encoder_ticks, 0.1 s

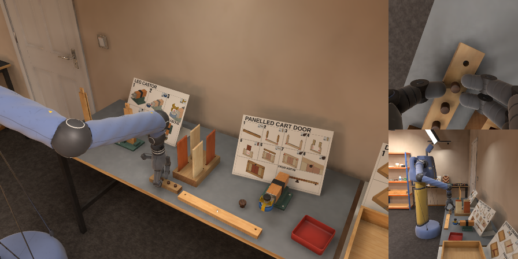R joints 63 51 -84 79 -69 -13 67, 784 -456 25, 3 3 -100, 68 73 5, 20, tips 0 -22 159, 15 21 160, -15 20 160. Torso joints 893. Base. Camera 320 -1587 1101, 42 73 -54, 86 -51 -2
2759,2630,1096,2951,1265,1898,2816,20,0,-22,159,15,21,160,-15,20,160,893,0,0,2048

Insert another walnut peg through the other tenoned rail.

2759,2628,1097,2945,1263,1905,2817,10,0,-17,159,15,16,160,-15,16,160,893,0,0,2048
